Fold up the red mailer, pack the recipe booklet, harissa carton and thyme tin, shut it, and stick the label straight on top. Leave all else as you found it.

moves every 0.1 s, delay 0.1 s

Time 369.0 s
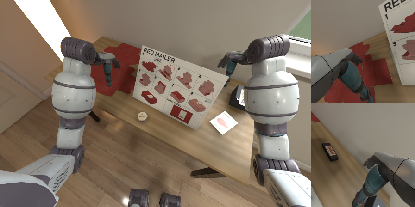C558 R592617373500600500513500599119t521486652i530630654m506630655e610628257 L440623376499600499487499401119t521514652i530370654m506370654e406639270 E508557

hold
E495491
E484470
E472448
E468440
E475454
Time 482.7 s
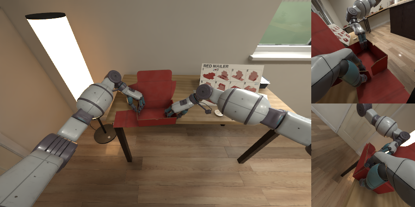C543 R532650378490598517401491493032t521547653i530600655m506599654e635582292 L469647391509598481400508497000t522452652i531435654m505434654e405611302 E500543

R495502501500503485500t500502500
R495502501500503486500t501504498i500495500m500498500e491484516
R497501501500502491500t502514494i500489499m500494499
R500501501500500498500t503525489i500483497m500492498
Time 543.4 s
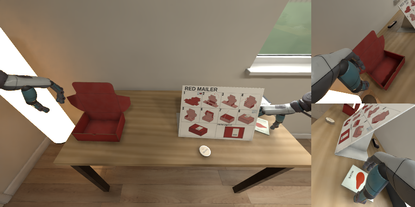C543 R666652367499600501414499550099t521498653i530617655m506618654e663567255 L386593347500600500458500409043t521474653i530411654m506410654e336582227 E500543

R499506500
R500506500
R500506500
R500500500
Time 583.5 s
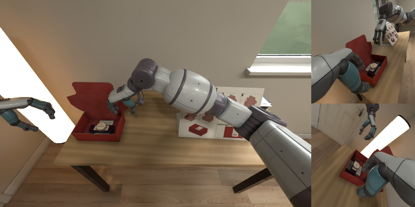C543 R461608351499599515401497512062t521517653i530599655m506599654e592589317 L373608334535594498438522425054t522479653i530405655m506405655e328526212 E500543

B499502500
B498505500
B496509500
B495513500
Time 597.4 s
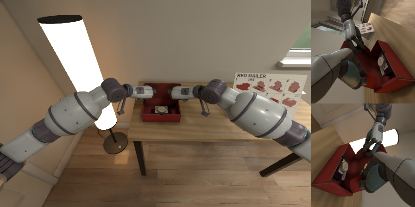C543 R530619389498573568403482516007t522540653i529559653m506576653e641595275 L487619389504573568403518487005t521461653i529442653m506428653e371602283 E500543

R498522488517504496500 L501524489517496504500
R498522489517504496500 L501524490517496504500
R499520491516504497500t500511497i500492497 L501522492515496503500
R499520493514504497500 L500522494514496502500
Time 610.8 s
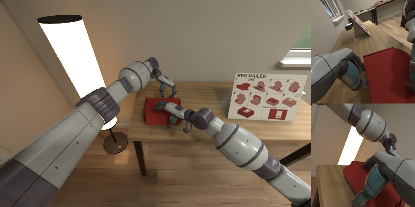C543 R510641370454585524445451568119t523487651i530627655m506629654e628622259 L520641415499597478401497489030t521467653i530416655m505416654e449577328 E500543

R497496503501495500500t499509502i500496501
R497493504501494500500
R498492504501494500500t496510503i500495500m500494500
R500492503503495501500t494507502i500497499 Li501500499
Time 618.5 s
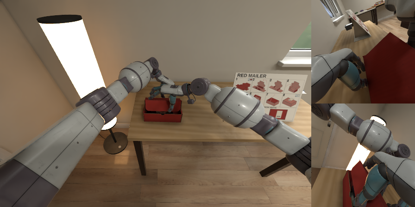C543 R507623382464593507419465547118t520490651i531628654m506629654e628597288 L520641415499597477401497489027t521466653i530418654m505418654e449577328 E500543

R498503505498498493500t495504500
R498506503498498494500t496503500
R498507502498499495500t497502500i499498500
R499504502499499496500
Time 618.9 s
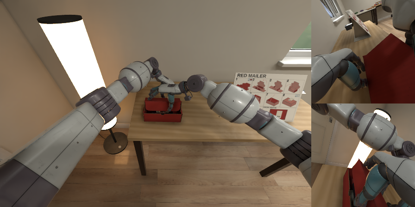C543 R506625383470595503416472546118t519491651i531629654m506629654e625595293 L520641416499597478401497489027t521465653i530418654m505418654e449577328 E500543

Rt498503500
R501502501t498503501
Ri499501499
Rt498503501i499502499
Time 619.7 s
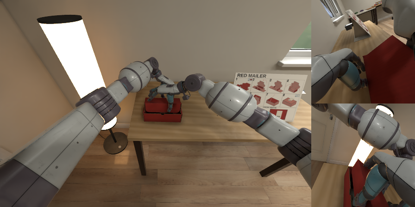C543 R505626383474597502415477547118t522490651i530628654m506629654e624594295 L520641415499597478401497489027t521466653i530418654m505418654e449577328 E500543

R496506499497500495500
R497506500497500495500i500503498
R498506499498502496500i500504498
R499506498498502496500e500495504
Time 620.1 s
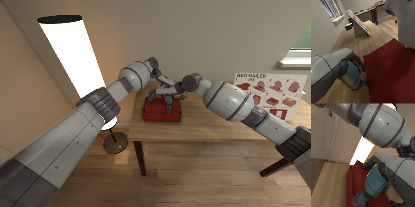C543 R504628382478598499415482550117t523490651i529626655m506629654e622593297 L520640416499597478401497489027t520466653i530418654m505418654e449577328 E500543

R500506498497502497500i501506497e500495503
R500505498498502498500
R501506498498502498500i501507497
R500508497499502498500i501508496
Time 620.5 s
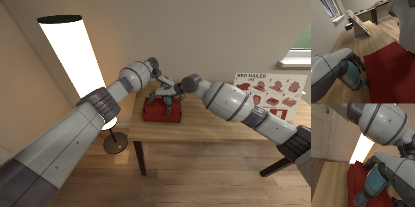C543 R504630381480598497417484553116t521492652i530627654m506629654e623593296 L520641415499597478401497489027t521466653i530418654m505418654e449577328 E500543

R500506497499502499500
R500507497499502499500i500508496
R501506498t501496501i500506497
R501507499500501500500t502495501i500501500
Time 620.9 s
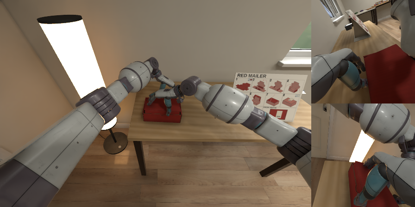C543 R505633380480598497418486556117t519493652i530630653m506630654e623593295 L520641415499597477401497489028t521466653i530418654m505418654e449577328 E500543

R501507499t502496500i500499500
R501507499500501501500m500498501
R501507499i500499500
R501508499m499497501
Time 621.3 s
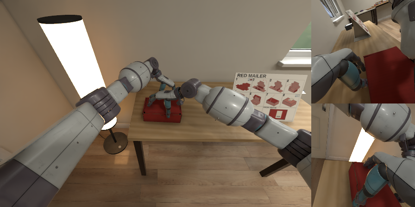C543 R505635379479598498419484557119t521488652i530629653m506631654e624595294 L520641415499597477401497489027t521466653i530418654m505418654e449577328 E500543

R500508499
R500508499m499496501
R501507500m500495501
Rm500495501
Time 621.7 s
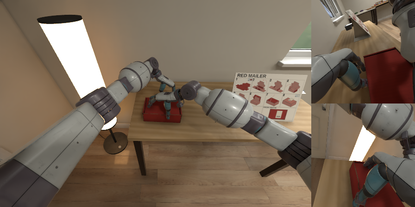C543 R505637379478598498419483557119t521488652i530629653m506631654e624596293 L520641415499597477401497489027t521466653i530418654m505418654e449577328 E500543

R501505500
Rm499494501
hold
R501499498t500506501m500496501 L500495501
R501485495t500510501i500497501m500493500 L500480504
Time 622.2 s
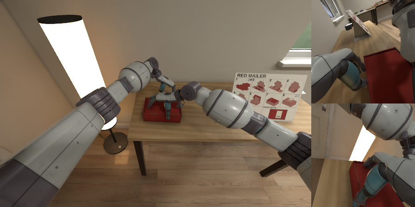C543 R505637379478598499419482557119t521488652i530629653m506631654e624596293 L520641415499597477401497489027t521466653i530418654m505418654e449577328 E500543

R502471492t500512501i500494501m500491500 L498467506500499500500
R505463490500499498500t500511500i500491501m500491500 L493462503501497500500t500502500i500499500m500499500
R512469488502497496500t500511500i500490500m500490500e514480501 L484470495501495501500
R512482492502496496500t500511500i500490500m500489500 L483483493501495501500
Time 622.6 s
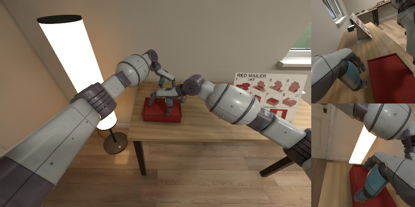C543 R506626375480598498419485556097t521502653i530621655m506620654e626592293 L518628417499598478401496486029t521467653i530417654m505417654e445573329 E500543

Rt500511500i500490500m500489500 L490496496
Rt500511500i500490500m500489500
Rt500511500i500490500m500489500
Rt500509500i500489500m500489500
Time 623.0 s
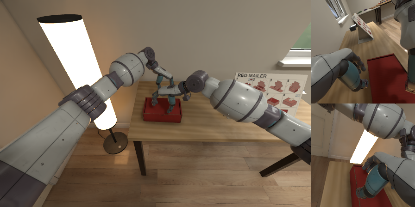C543 R509623374483599499417486553070t521516653i530607655m506606654e630588293 L515625415500598479402496482030t521468653i530417654m505417654e436575328 E500543

Rt500508500i500489500m500489500 L500499499
Rt500508500i500489500m500489500
Rt500508500i500489500m500489500
Rt500509500i500489500m500489500
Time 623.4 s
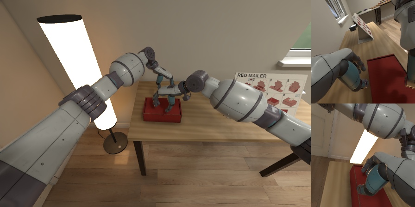C543 R509622374483599499417486553046t521526654i530593655m506592654e630588293 L515625415500598479402496483030t521468653i530417654m505417654e436575328 E500543

R502500500t500504500i500489500m500495500 L499500500
R510499497501497497500t500503500i500495500m500495500 L489499494501496500500
R521498494503495494500t500500499i500499500m500499500 L476497486502491501500
R530497491505492491500t500505498i500498499m500497499 L463497478502487501500
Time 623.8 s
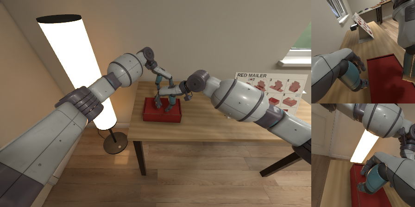C543 R512622373486599500415488551030t521532654i530583655m506583654e630587292 L512625413500598480402495479030t521468653i530417654m505417654e432576327 E500543

R535496490506490490500t500501500i500499500m500499500 L458495474503486501500
R538496490506489489500i500499500 L457496473503486501500
R538497490506489489500t501505499i500496499m500498500 L458496474502486500500e437508471
R538497491506489488500t500500501i500499500m500499500 L458497474502486500500
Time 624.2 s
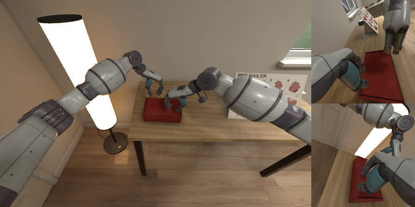C543 R527621370499600508407496538027t521534653i530582654m506582654e638582288 L496623403501599485409495460030t521468653i530417654m505417654e406583318 E500543

R537497491506490489500t500502500i500499500e518482486 L457496474502486501500
R524497494504493493500t500506499i500497500m500498500 L457496473502486501500
R510499497t500499500i500501500m500500501 L457496474502485501500
Rm500501500 L457498474502485502500
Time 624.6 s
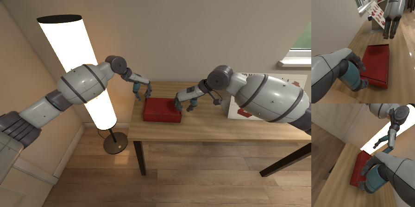C543 R540620367510598516404505526019t522539652i530578654m506580654e645576282 L478621393503599490419496441030t521468653i530417654m505417654e382585305 E500543

R499501501499500499500t500496501 L459497476502487502500
L473498484501492501500
R500500500
L500500500
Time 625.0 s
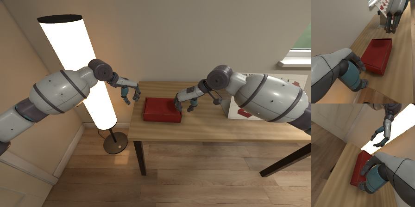C543 R540620367511598516404506526025t521535653i530581654m506581654e646576283 L464620384503600493430497429030t521468653i530417654m505417654e367584291 E500543

hold
hold
hold
R499499499
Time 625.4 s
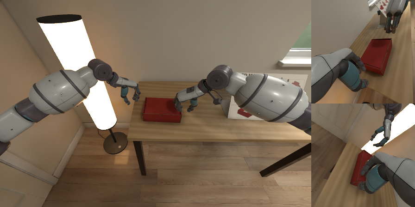C543 R540620367510598515404506526025t521535653i530581654m506581654e645576282 L464620384502600492429496429030t521468653i530417654m505417654e366584291 E500543

R499499499 L499500500
R499499500
hold
hold
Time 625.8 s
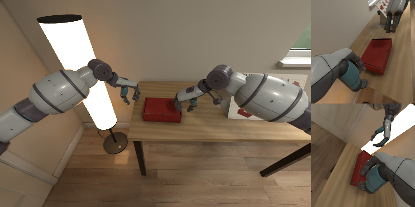C543 R540620367510598515404506526025t521535653i530581654m506581654e645576282 L464620384502600492429496429030t521468653i530417654m505417654e366583291 E500543

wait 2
B500498500
B500496500
B499494500
B499492500
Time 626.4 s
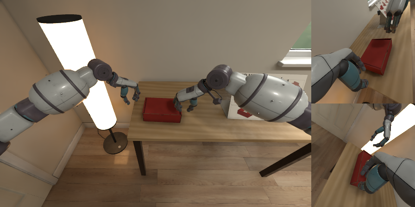C543 R540620367511598515404506526025t521535653i530581654m506581654e645576282 L464620384502600492429496429030t521468653i530417654m505417654e366584291 E500543

B499490500
B499488500
B499486500
B499484500
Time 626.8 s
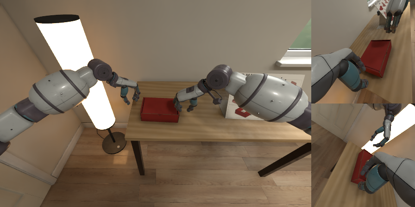C543 R540620367511598515404506526025t521535653i530581654m506581654e645576282 L464620385502600492429496429030t521468653i530417654m505417654e366584291 E500543

B498482500
B498481500
B498479500
B498477500
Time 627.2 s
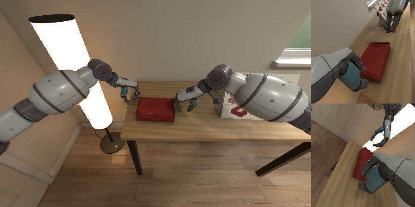C543 R540620367510598515404506526025t521535653i530581654m506581654e645576282 L464620384502600492429496429030t521468653i530417654m505417654e366583291 E500543

B497474500
B497473500
B497472500
B497470500
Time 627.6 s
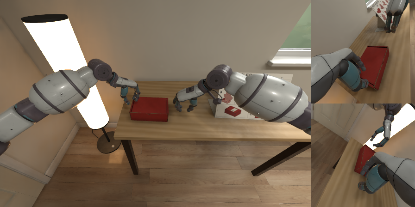C543 R540620367511598515404506526025t521535653i530581654m506581654e645576282 L464620384502600492429496429030t521468653i530417654m505417654e366583291 E500543

B497468500
B497467500
B497466499
B497465499
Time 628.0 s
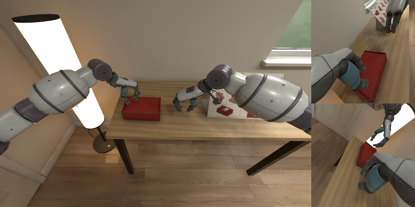C543 R540620367511598515404506526025t521535653i530581654m506581654e645576282 L464620384502600492429496429030t521468653i530417654m505417654e366583291 E500543

B497464500
B497463500
B496461500
B496460500
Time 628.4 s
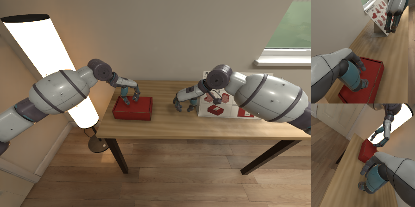C543 R540620367510598515404506526025t521535653i530581654m506581654e645576282 L464620384502600492429496429030t521468653i530417654m505417654e366583291 E500543

B496460500
B496460500
B496459500
B496458500
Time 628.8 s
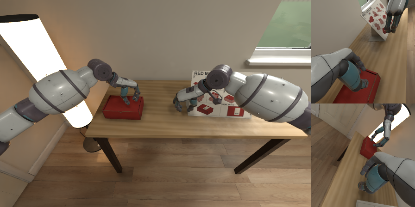C543 R540620367510598515404506526025t521535653i530581654m506581654e645576282 L464620385502600492429496429030t521468653i530417654m505417654e366583291 E500543

B496458500
B496458500
B496457500
B496457500
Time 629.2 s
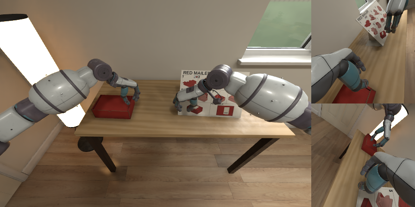C543 R540620367510598515404506526025t521535653i530581654m506581654e645576282 L464620384502600492429496429030t521468653i530417654m505417654e366584291 E500543

B496457500
B496458500
B496458499
B496459499
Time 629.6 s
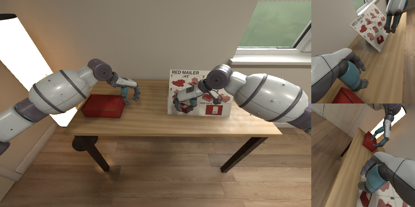C543 R540620367510598515404506526025t521535653i530581654m506581654e645576282 L464620384502600492429496429030t521468653i530417654m505417654e366583291 E500543

B496459500
B496459500
B497460500
B497461500
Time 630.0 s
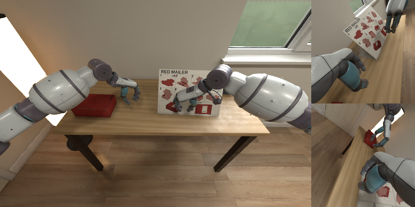C543 R540620367510598515404506526025t521535653i530581654m506581654e645576282 L464620384502600492429496429030t521468653i530417654m505417654e366583291 E500543

L500500500 B496461500
B496462500
B497464500
B497465500
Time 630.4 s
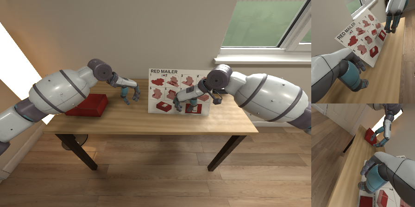C543 R540620367510598515404506526025t521535653i530581654m506581654e645576282 L464620384502600492429496429030t521468653i530417654m505417654e366583291 E500543

B497466500
B497467500
B497469500
B497470500
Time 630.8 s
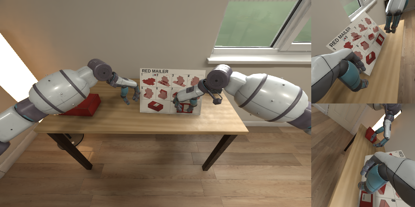C543 R540620367510598515404506526025t521535653i530581654m506581654e645576282 L464620384502600492429496429030t521468653i530417654m505417654e366583291 E500543

B497471500
B497473500
B498475500
B498477500
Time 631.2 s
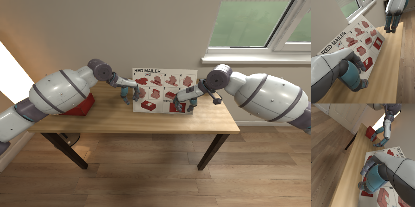C543 R540620367510598515404506526025t521535653i530581654m506581654e645576282 L464620384502600492429496429030t521468653i530417654m505417654e366583291 E500543

B498479500
B498480500
B498482499
B498484500
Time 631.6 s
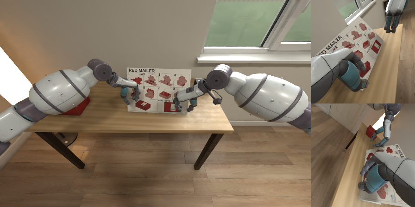C543 R540620367510598515404506526025t521535653i530581654m506581654e645576282 L464620384502600492429496429030t521468653i530417654m505417654e366583291 E500543

B499486500
B499488500
B499490500
B499492500
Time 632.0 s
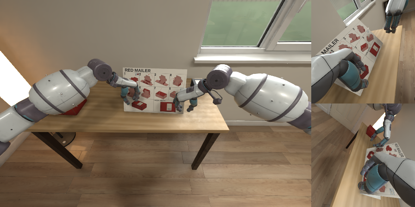C543 R540620367510598515404506526025t521535653i530581654m506581654e645576282 L464620384502600492429496429030t521468653i530417654m505417654e366583291 E500543

B500494500
hold
B500499500
hold
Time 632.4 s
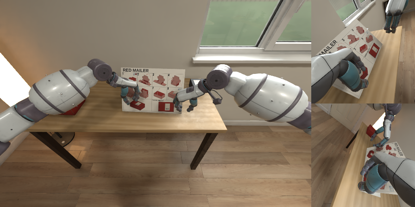C543 R540620367510598516404506526025t521535653i530581654m506581654e645576283 L464620384502600492429496429030t521468653i530417654m505417654e366584291 E500543

hold
hold
hold
hold
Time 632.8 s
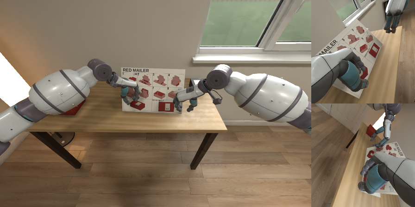C543 R540620367510598515404506526025t521535653i530581654m506581654e645576283 L464620384502600492429496429030t521468653i530417654m505417654e366583291 E500543

hold
R506501508503495495500
R512503516506490490500
R515503520507488487500
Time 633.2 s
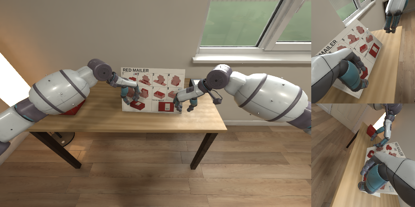C543 R541620368512598517403508524025t522535653i530581654m506581654e645575283 L464620384502600492429496429030t521468653i530417654m505417654e366584291 E500543

R515505520507488487500
R515503520508488487500
R515504519508487487500
R515504519508487487500
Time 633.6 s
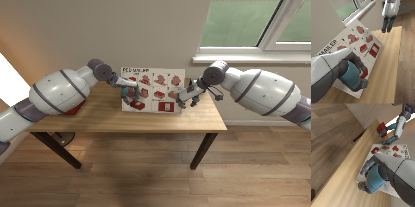C543 R548621377525592531403524508025t521535653i530581654m506581654e642573287 L464620384502600492429496429030t521468653i530417654m505417654e366583291 E500543

R516504520508488487500
R516504519507488487500
R516504519507488488500
R515503520508488488500
